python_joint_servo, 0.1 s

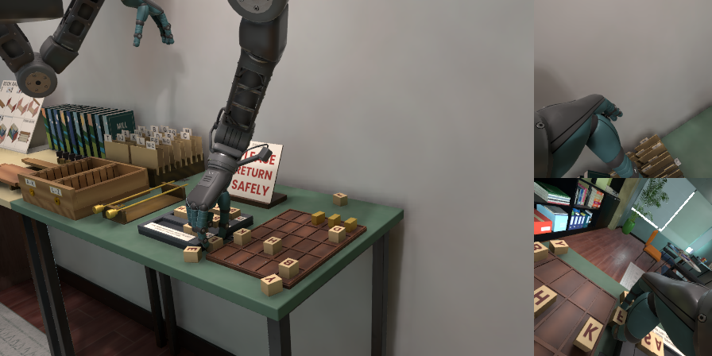R joints 55 60 -118 101 -95 64 41, 187 -344 830, 0 0 -100, -100 -2 0, 17, tips 15 24 124, 15 70 126, 6 43 74, -10 40 65. L joints 25 13 -28 132 6 -114 33, 458 117 1211, 0 0 -100, -100 0 0, 96, tips 15 12 123, 21 -106 124, 4 -106 125, -13 -107 122. Torso joints 549. Camera -414 -1000 1235, 73 61 -31, 63 -78 -6
right.servo_j([0.951, 1.048, -2.056, 1.768, -1.660, 1.125, 0.718])
right.gripper.move(0.017)
right.move_thumb(0.015, 0.024, 0.124)
right.move_index(0.015, 0.070, 0.126)
right.move_middle(0.006, 0.043, 0.074)
right.move_ring(-0.010, 0.040, 0.065)
left.servo_j([0.432, 0.233, -0.488, 2.295, 0.110, -1.994, 0.574])
left.gripper.move(0.096)
left.move_thumb(0.015, 0.012, 0.123)
left.move_index(0.021, -0.106, 0.124)
left.move_middle(0.004, -0.106, 0.125)
left.move_ring(-0.013, -0.107, 0.122)
torso.move(0.549)

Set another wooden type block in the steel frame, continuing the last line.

right.servo_j([0.946, 1.043, -2.055, 1.762, -1.660, 1.122, 0.718])
right.gripper.move(0.000)
right.move_thumb(0.015, 0.029, 0.124)
right.move_index(0.015, 0.062, 0.126)
